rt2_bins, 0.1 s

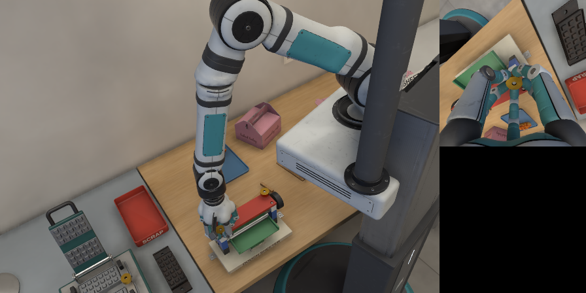R 267 355 904, 0 0 -100, 98 -20 0, 23, tips 0 -18 146, 18 -13 147, 17 13 147, -8 16 145, -17 -1 145. Base. Camera -273 709 1846, 58 -44 -69, -69 -71 -13

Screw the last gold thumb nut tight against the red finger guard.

0 128 128 128 128 128 87 242 128 128 128 128 130 128 127 129 128 127 128 129 128 126 129 128 128 128
